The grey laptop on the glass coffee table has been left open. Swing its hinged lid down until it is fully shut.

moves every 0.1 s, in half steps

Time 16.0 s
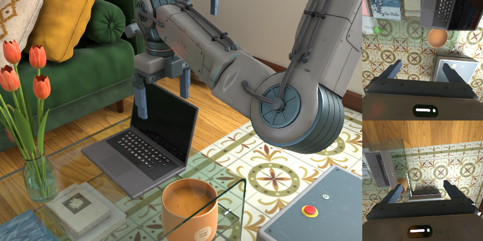C533 R513607562500600500573500569110e589553514 L488613436500600500573500568110e537572361

R502500500 L502500500500500500460
L504502518502500502460
L508502545504500501460
L515504581508500503500
L518504609512500502500
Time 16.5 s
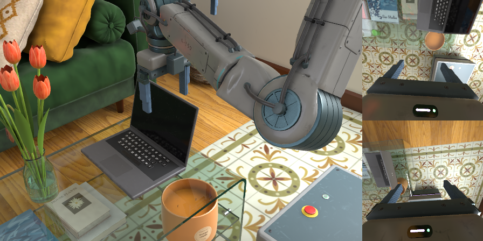C533 R513607562500600500573500569110e589553514 L489614444499600503573498568088e539576367

L523504626514500502460
L523504632515500504460
L524504634515500504460
L524504634515500504463
L522504634517500504500
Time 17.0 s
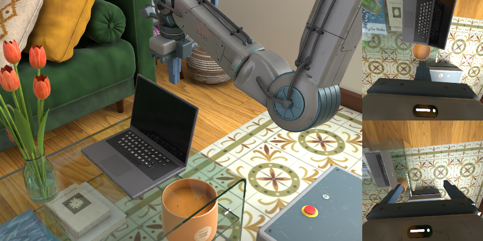C533 R513607562500600500573500569110e589553514 L493615471497599513573493568000e550586395

L522504634517500504500
L522504634517500504500
L524504634515500504500
L524504634515500504500
L524504634515500504500
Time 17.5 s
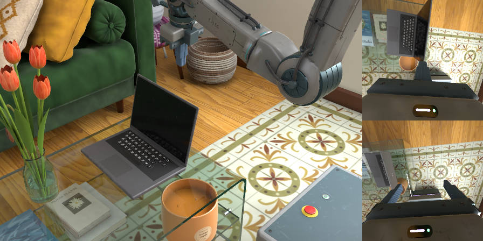C533 R513607563500600500573500569110e589553514 L497615498495597524573487567000e559588420

L523504630517500504500
L521502626517500504500
L518502611514500502500
L516502591510500503500
L512500561
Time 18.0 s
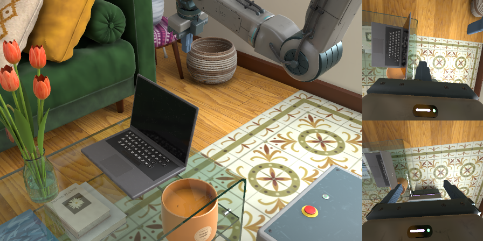C533 R513607563500600500573500569110e589553514 L501616522493594533573483566000e564584438

L506500533504500501500
hold
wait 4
L502502498
hold
hold
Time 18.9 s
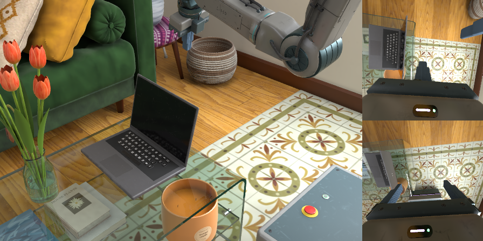C533 R513607563500600500573500569110e589553514 L501616525493594534573482565000e565583441

L502502498
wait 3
R502502500 L502502500
R502510500e498508502 L502510500e498508502
R502526500e498524502 L502526500e498524502
R502544498e498540502 L502544500e498542500
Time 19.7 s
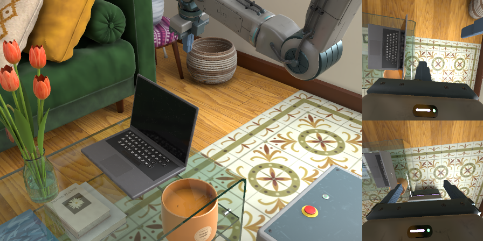C533 R513609563500600500573500569110e589555514 L501618524493594534573482565000e565584440

R502562498e500550502 L502560500e498552500
R500568500e501552504 L500566500e500554498
R502562500e501552504 L500562498e498554500
R502558500e499552504 L500558498e498554500
R502554498e498552502 L502554500e498554500
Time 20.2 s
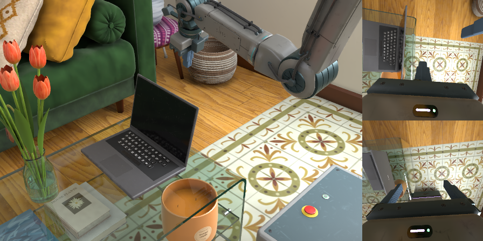C533 R513622563500600500573500569110e589565514 L501631524493594534573482565000e565595440

R502556498e498552502 L502556500e500554502
R500554498e498552502 L502554500e498554502
R500548500e498552502 L502548500e498554502
R500534500e498546500 L502536500e499548504
R502518500
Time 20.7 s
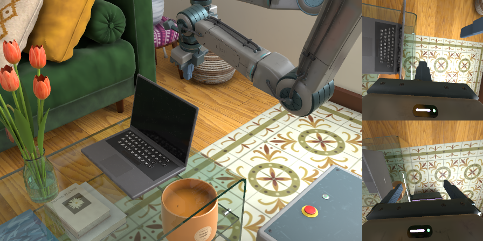C533 R513631563500600500573500569110e589577514 L501641524493594534573482565000e565606440

hold
hold
hold
L500502498
hold
L500502498
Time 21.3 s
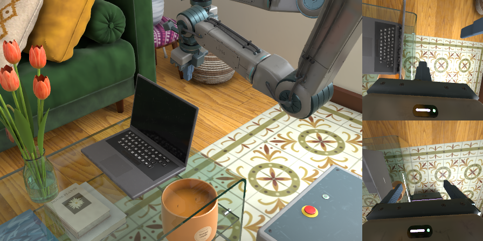C533 R513632562500600500573500569110e589578514 L501641524493594534573482565000e565608440

L500516498
L499536496
L495562495
L491578491
L482576484
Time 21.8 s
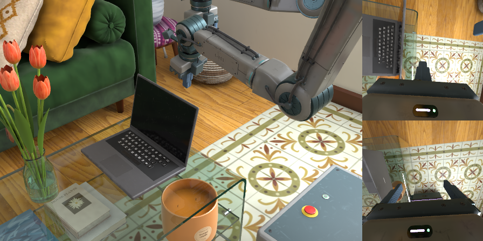C533 R513632562500600500573500569110e589578514 L500649524493594534573482565000e564609438

L475564475
L466538468
L463514466500500502500
L457494461
L450484458498498502500
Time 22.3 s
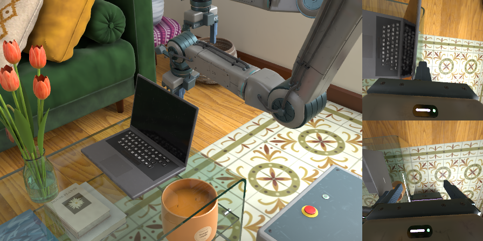C533 R513632562500600500573500569110e589578514 L494656518493594534574482565000e559610433

L436482446497498504500
L425484437
L414490427497500506500
L407500421497500506500
L405514418495498507500
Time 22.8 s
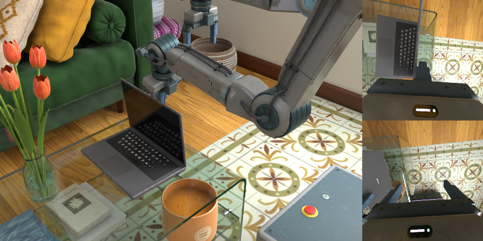C533 R513632562500600500573500569110e589578514 L479654505490594532574486566000e548609423

L405528418
L409544421495498507500
L413556425495498507500
L420570430495498507500
L429582437495498507500
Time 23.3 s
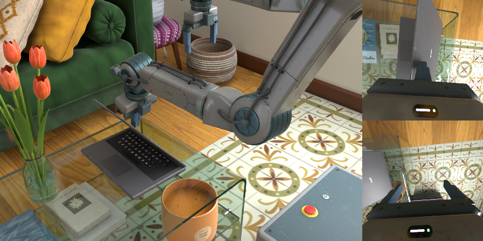C533 R513632562500600500573500569110e589578514 L461663490486595529573491567000e536606413

L438592444495500507500
L449596452495500507500
L461594465495500507500
L472588473495498505500
L482574482497498504500
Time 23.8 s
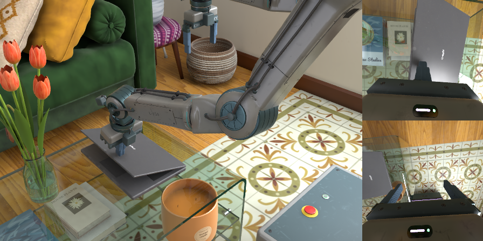C533 R513632562500600500573500569110e589578514 L450682481482595526573495568000e529603415

L490562487497498504500
L495550493
L497540494
L500532498
L500524498
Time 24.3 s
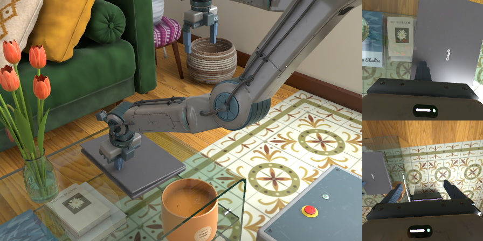C533 R513632562500600500573500569110e589578514 L448692479480595524573498568000e527601419

L502520500498500500500
L502516500
hold
hold
R500502500
hold
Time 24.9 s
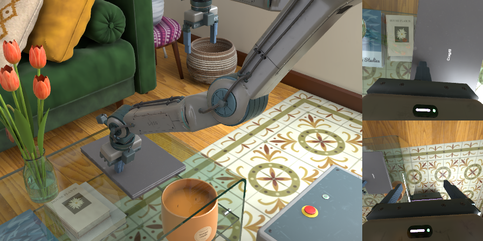C533 R513632562500600500573500569110e589578514 L448694479480595523573499569000e526600421

hold
L504472497500500500540
L509436495500500500540
L521402487502500502540
L538388479502500502540
L554390469500500500540
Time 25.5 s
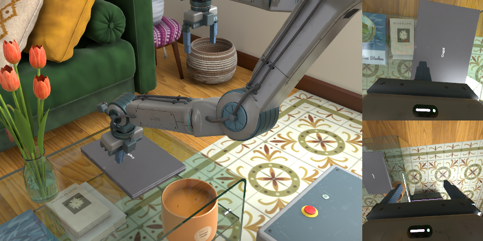C533 R513632562500600500573500569110e589578514 L451682477480595524573498569000e531605412

L564400463500500500540
L566420463500500500540
L558440466500500500540
L539462477500500500540
L523482487500500500540
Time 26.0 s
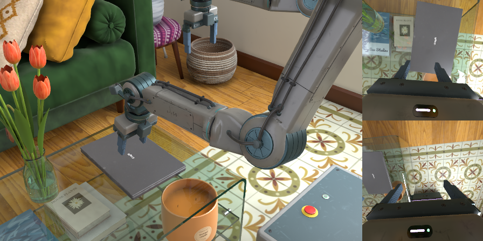C533 R513632562500600500573500569110e589578514 L462666470479595524573499569075e540608396

L510494497500500498535
L504500499
hold
hold
hold
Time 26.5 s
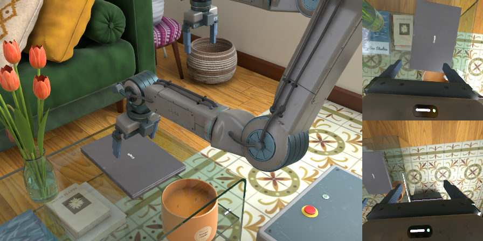C533 R513632562500600500573500569110e589578514 L463665470480595523573498569110e540608395

hold
hold
hold
hold
hold
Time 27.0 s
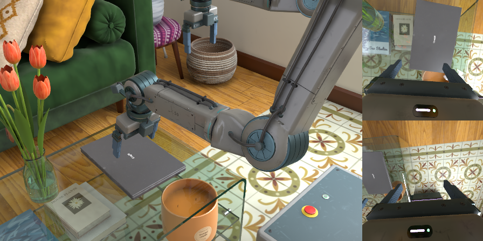C533 R513632562500600500573500569110e589578514 L463665470480595523573498569110e540608395

done
